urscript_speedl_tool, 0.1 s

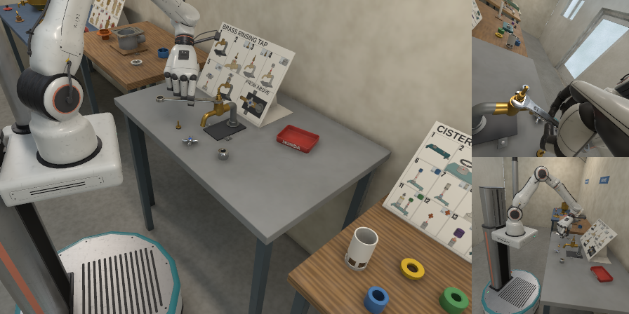R -137 608 1061, 0 100 -10, 2 -10 -99, 5, tips 25 47 154, 27 81 157, 9 64 89, -15 61 80, -31 59 72. Base. Camera 1570, 2 62 78, 100 -4 0

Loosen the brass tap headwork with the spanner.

speedl(in_tool([0.002, 0.055, 0.004, -0.03, 0.08, -0.54]), a=5)
rq_move(255)
set_thumb([0.000, 0.000, 0.000])
set_index([0.000, 0.000, 0.000])
set_middle([0.000, 0.000, 0.000])
set_ring([0.000, 0.000, 0.000])
set_little([0.000, 0.000, 0.000])
set_base([0.000, 0.000, 0.00])
